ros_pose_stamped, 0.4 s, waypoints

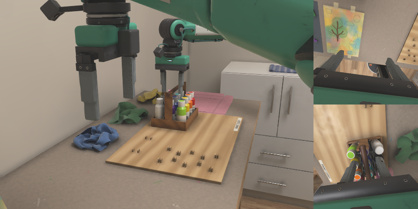R 607 -178 966, 0 0 -100, 100 1 0, 51. L 509 408 1099, 0 0 -100, 0 -100 0, 110. Base. Camera 264 827 1242, 35 -89 -30, -93 -37 -1
right_pose: {position: {x: 0.6068, y: -0.1780, z: 0.9659}, orientation: {x: -0.705, y: -0.709, z: 0.000, w: 0.001}}
right_gripper: {position: 0.0505}
left_pose: {position: {x: 0.5094, y: 0.4079, z: 1.0995}, orientation: {x: 1.000, y: 0.000, z: -0.001, w: 0.001}}
left_gripper: {position: 0.1100}
base: {forward: 0.0000, left: 0.0000, turn_left: 0.000}

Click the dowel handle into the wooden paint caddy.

right_pose: {position: {x: 0.6049, y: -0.1780, z: 1.0269}, orientation: {x: -0.705, y: -0.709, z: 0.000, w: 0.001}}
left_pose: {position: {x: 0.5094, y: 0.4079, z: 1.0994}, orientation: {x: 1.000, y: 0.000, z: -0.001, w: 0.001}}
base: {forward: 0.0001, left: 0.0002, turn_left: 0.000}
